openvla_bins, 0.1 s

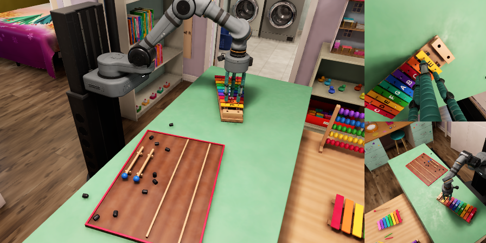R 227 -111 1187, 0 82 58, -12 57 -81, 45. Base. Camera 665, 2 -81 -58

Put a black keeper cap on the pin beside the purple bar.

118 134 115 129 137 135 89 128 128 128
